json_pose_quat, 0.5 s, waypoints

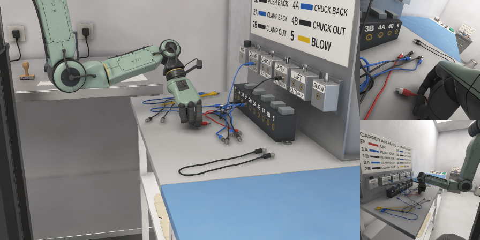R 504 -11 4, 14 1 -99, 10 -99 0, 0, tips 22 47 128, 25 61 130, 9 54 76, -14 52 67. Base. Camera 219 -1326 477, 17 93 -32, 98 -18 -1
{"arm": {"position": [0.504, -0.011, 0.004], "rotation": [0.003, -0.996, -0.051, -0.069], "gripper": 0.000, "thumb": [0.022, 0.047, 0.128], "index": [0.025, 0.061, 0.130], "middle": [0.009, 0.054, 0.076], "ring": [-0.014, 0.052, 0.067]}, "base": [0.000, 0.000, 0.000]}

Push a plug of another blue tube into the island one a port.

{"arm": {"position": [0.502, -0.010, 0.001], "rotation": [0.004, -0.996, -0.052, -0.070], "thumb": [0.024, 0.055, 0.124], "index": [0.027, 0.053, 0.126], "middle": [0.009, 0.053, 0.076]}}
